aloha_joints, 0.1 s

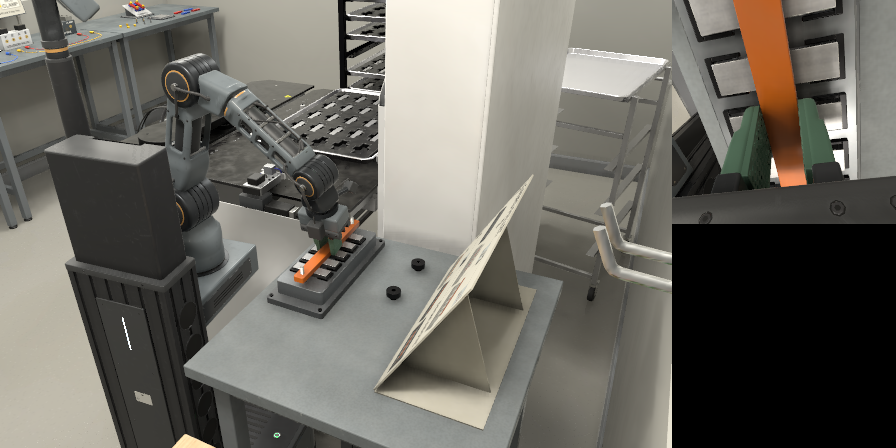R joints 98 7 118 16 57 -101, 52 -371 974, 23 -2 -97, -11 -99 0, 24. Torso joints 448. Base. Camera -981 -821 1660, 80 34 -49, 37 -93 -3
[1.712, 0.119, 2.059, 0.282, 0.994, -1.763, 0.25, 0.448, 0.000, 0.000, 0.000]

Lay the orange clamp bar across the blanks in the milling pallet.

[1.716, 0.120, 2.059, 0.290, 0.996, -1.773, 0.38, 0.448, 0.000, 0.000, 0.000]
